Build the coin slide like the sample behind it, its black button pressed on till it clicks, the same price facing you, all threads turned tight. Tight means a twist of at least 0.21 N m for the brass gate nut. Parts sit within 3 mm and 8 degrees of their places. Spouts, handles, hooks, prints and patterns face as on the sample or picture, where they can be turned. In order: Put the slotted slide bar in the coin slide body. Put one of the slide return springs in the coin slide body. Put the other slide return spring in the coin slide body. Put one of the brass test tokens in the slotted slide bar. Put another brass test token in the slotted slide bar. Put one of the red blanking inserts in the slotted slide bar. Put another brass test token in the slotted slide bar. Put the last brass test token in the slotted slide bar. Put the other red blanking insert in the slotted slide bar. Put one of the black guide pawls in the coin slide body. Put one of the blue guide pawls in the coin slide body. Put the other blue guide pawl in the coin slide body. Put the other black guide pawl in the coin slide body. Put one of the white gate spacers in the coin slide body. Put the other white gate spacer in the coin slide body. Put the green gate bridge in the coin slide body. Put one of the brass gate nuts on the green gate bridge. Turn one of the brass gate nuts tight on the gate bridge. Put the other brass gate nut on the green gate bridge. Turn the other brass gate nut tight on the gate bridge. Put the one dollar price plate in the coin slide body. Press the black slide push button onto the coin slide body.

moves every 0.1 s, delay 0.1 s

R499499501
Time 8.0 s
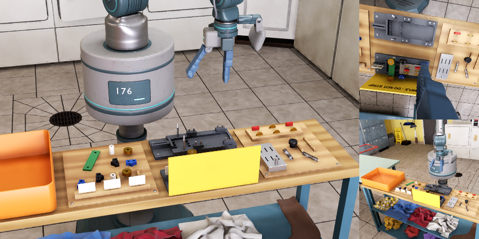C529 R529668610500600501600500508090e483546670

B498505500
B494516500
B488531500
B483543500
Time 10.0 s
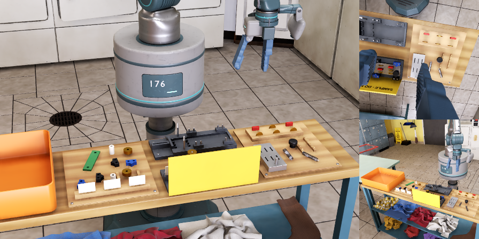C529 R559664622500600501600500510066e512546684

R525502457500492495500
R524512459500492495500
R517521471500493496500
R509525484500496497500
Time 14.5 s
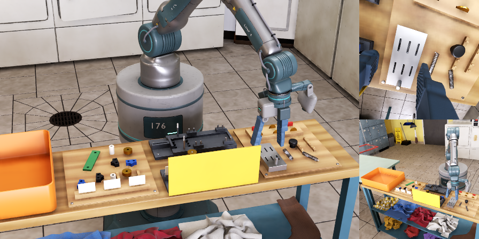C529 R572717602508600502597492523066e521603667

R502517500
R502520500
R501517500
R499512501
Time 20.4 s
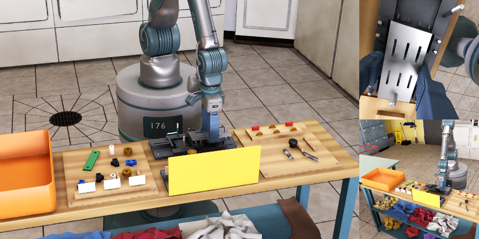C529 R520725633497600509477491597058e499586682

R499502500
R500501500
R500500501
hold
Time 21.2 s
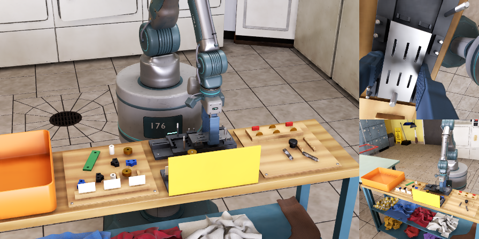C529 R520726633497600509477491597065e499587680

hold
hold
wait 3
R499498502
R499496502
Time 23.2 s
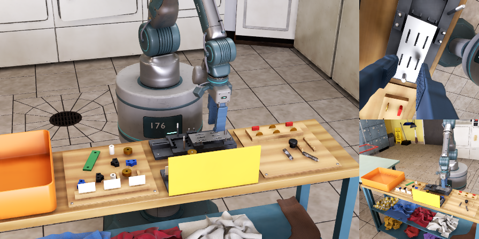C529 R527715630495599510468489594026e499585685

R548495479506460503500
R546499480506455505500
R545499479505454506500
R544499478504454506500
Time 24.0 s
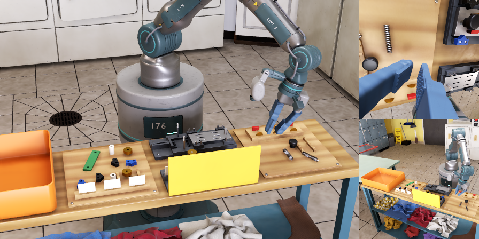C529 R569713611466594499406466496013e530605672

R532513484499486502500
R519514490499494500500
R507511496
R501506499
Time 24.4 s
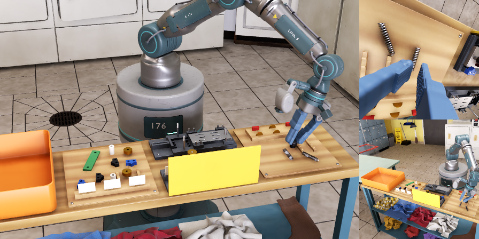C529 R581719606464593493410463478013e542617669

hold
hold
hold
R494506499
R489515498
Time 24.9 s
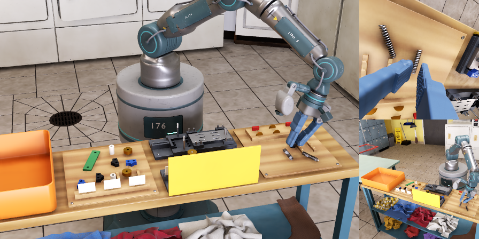C529 R582720605464593492409464479013e542618668

R489518498
R493516499
R497512500
R499508501
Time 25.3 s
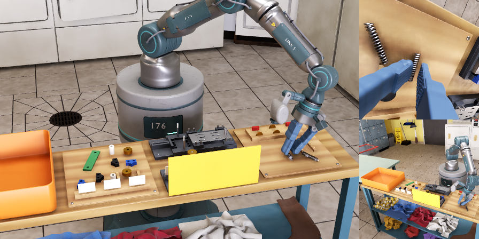C529 R578728604464593493409464479013e542621666

R499503501
hold
R499500501500499500500
hold
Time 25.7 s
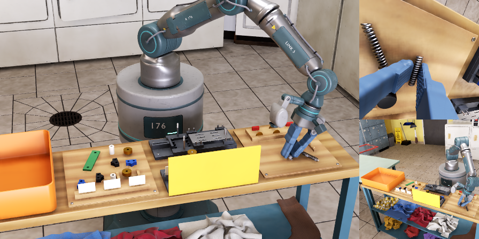C529 R578729604465593492409464479012e542621666

R499500501500500500495
hold
hold
hold
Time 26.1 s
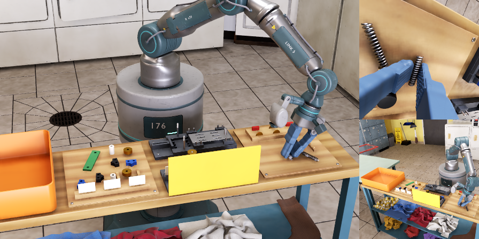C529 R578729604465593492409464478009e542621666

hold
hold
R499489501
R499475501
R499456501499504500496
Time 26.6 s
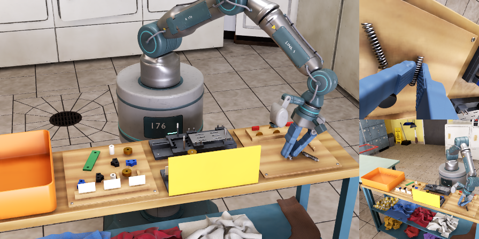C529 R578728604464593492409464478008e542621666

R497443502500509499500
R491437504500516499500
R481440507500524499500
R466453512500531499500
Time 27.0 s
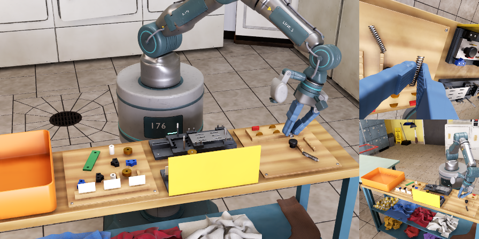C529 R577706605465594496407465491007e537612669

R451468515500535498510
R442483518500537498500
R440493519500537498500
R440499519500537499497
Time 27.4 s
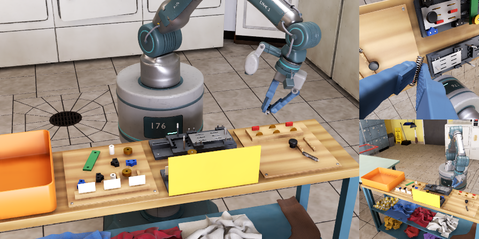C529 R558692610470595512413468537007e522600672

R439500519500538499492
R441499518499536499500
R462498512499522500500
R487499505
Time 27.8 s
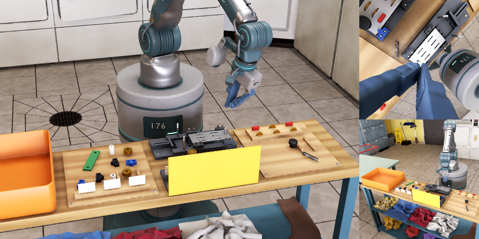C529 R532692617483596524445470578007e505590677

hold
hold
hold
R504493500500500500506
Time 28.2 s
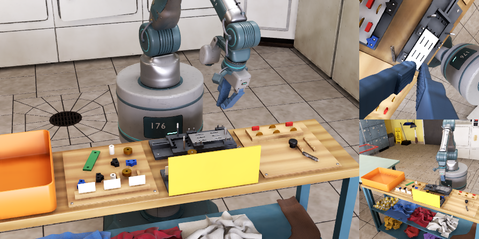C529 R529692617484595525450470582007e503589678

R511491497499499499500
R519507494495494496500
R522528493490488493500
R516542494487484491500
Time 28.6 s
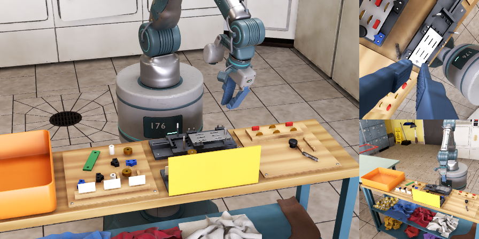C529 R534692616486597522447474581013e504589678

R507547496487483489500
R501544499490486491500
R499536500493491494500
R500524500496496496500
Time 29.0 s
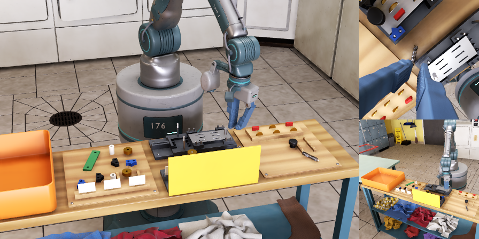C529 R539711614496600504428495569013e506590678

R499514501
R499506501
hold
hold
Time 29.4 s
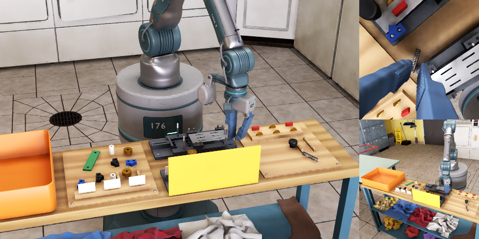C529 R539719614500600501425499566013e506591676

hold
R502507498
R505515495
R505518496
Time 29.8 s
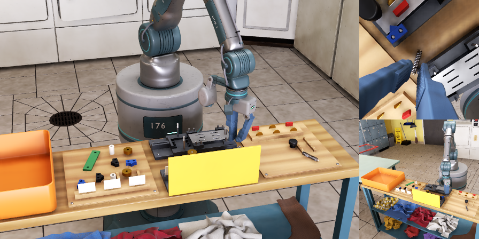C529 R540722613500600501425499566013e507592675

R503515498
R500511500
R498507500
R496503498
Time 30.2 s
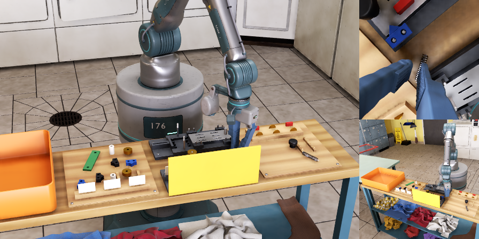C529 R541728612500600501425499566013e510596670

R493500495500499500500
R492500493500495500500
R493500494500490500500
R495500496499485500500
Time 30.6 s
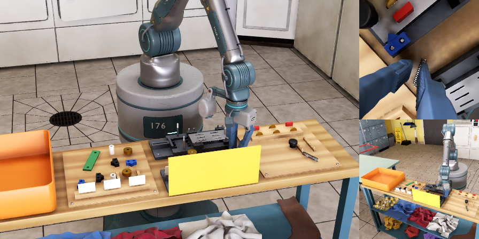C529 R539728610500600501422499562013e509597669

R497500499499481500500
R498500500500478500500
R498500500500478500500
R497500499500478500500
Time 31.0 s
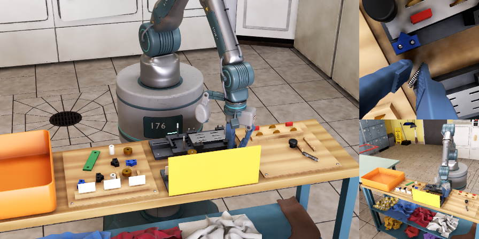C529 R539728608500600501406500534013e509597668

R498500499500478500500
R498500499500478500500
R498500500499479500500
R498499499499484500500
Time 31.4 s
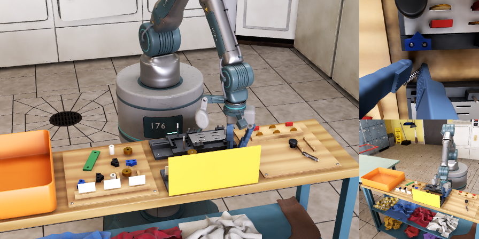C529 R538728608500600501400500506013e509597668

R499499499500489501500
R499498499
R500495501
R499490501499501504500
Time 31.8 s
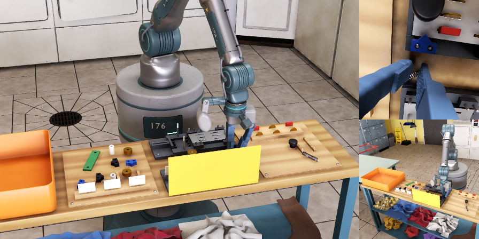C529 R538728607499600501400499492013e509597667

R498486501499503510500
R499486501500506518500
R499489501501508523500
R499492500501506520500
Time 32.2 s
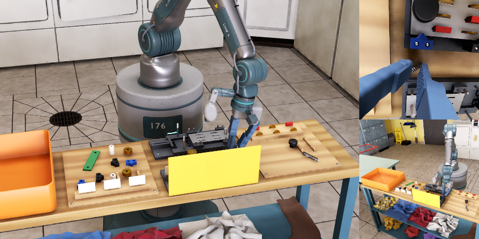C529 R538723607475597501403475500013e515599668

R500493500500504513500
R499495501500502506500
hold
hold
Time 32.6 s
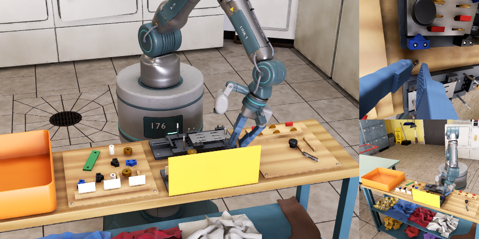C529 R538721607464593502407464504013e519602667

hold
R500499503500509500500
R501499505500520500500
R502499505500528500500
R502499505500531500500
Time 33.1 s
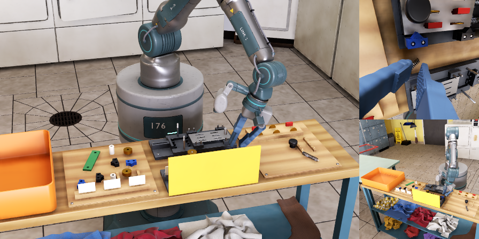C529 R538721608464593507408464517013e520603666

R501499505500524500500
R501499504500515500500
R500498503500508500500
hold
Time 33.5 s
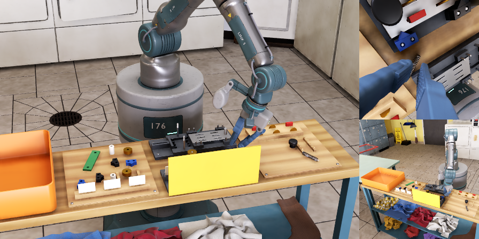C529 R539721610468593519420463548013e519605663

hold
hold
R495505503497504495500
R491512504494507491500
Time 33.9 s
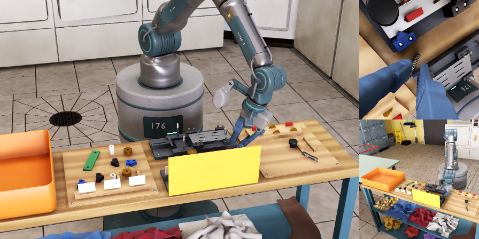C529 R539721610470593520422464551013e519606663

R491514504495505493500
R495513503498502497500
R499511502
R499507501
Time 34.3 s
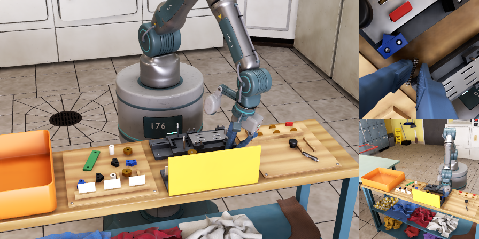C529 R536728611479596516423473557013e515603663

R498505501
R499505501500499500500
R502503501500496501500
R505500501501494502500
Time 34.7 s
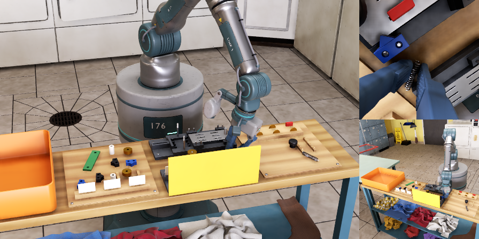C529 R536731611479596516422473556013e516605662

R505499501502492503500
R503499500503491504500
R502499501503494504500
R501500502502497504500
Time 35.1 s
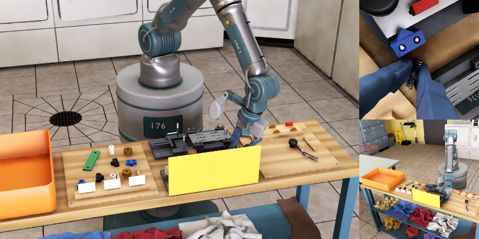C529 R539731611471594517417466545013e520608661

R500500502501498503500
hold
hold
hold
R499500502
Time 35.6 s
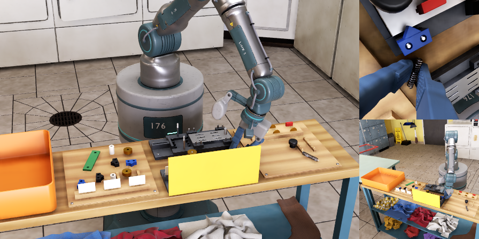C529 R539731611468593517418464544013e521609661

R499499503
R499500504
hold
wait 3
R499500502501500500495
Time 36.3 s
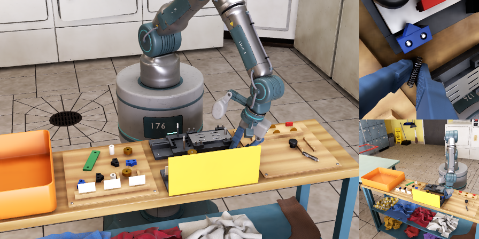C529 R539731612468593517418464544013e521608661

hold
hold
hold
hold
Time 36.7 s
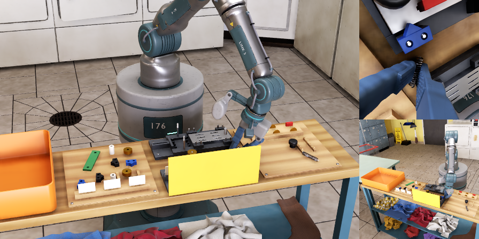C529 R539731612468593518418464543008e521609661

hold
R499490502
R499478502
R499461502
R498448502500501500500
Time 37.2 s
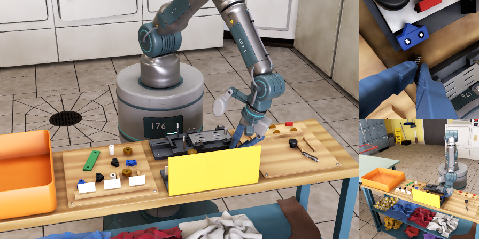C529 R539727612468593518418463543006e520607662

R496443501499506499500
R496463501500507499500
R497487501500503500500
hold
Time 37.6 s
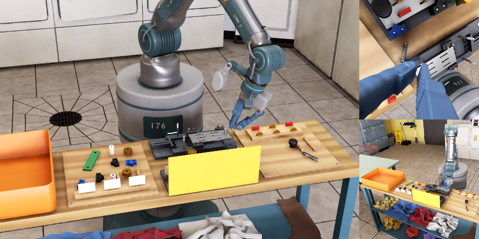C529 R538707613470594519420465548006e515598669

hold
hold
R500508500500499500507
R502518498500497500500
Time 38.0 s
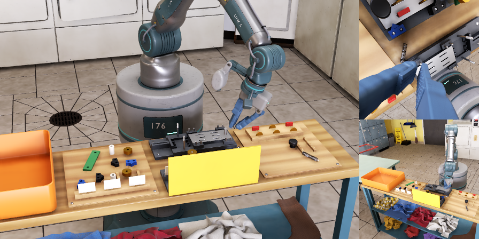C529 R538707612470593519420464549006e515598669

R504526496500495500500
R503528495500494500500
R502522496500496500500
R501513498500498500500
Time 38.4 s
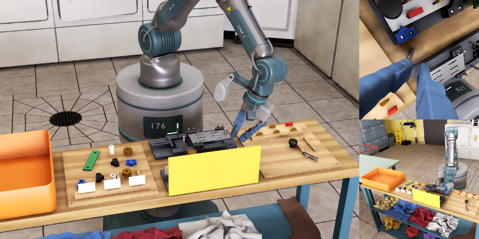C529 R540718611468593517417464543013e519603665

R501505500
hold
hold
hold
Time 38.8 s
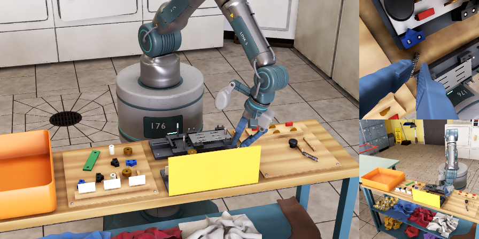C529 R541722610468593517417464542013e520606663

R495506503500502500500
R492514505500503500500
R492516504
R495514503
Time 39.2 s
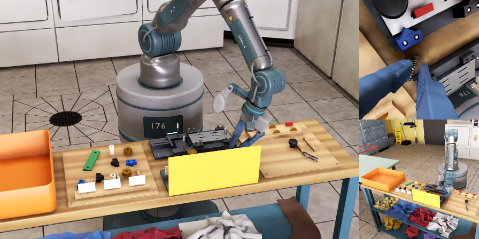C529 R539726611468593518418464544013e520606662

R498511502
R499507501
R500503500500502500500
R502501500500503500500
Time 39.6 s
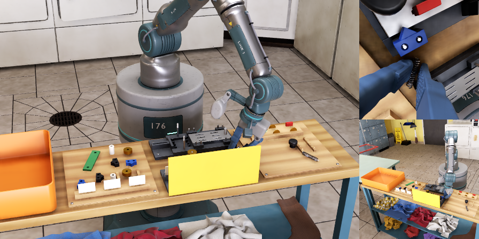C529 R538730611468593518418463544013e521608661

R502501500499503500500
hold
R499500501
hold
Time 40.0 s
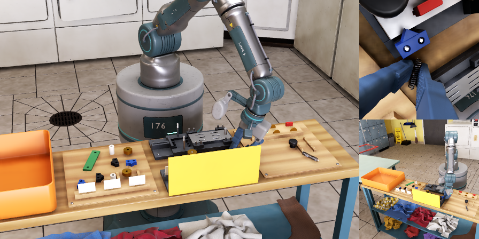C529 R539731611469593518420464547012e521609660

hold
R499500501500500500495
hold
hold
hold
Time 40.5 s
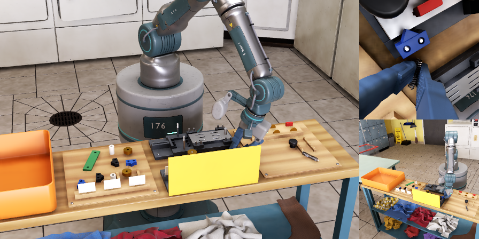C529 R539731611469593518420464547008e521609660

hold
hold
R500495501500500500496
R501491501500499500500
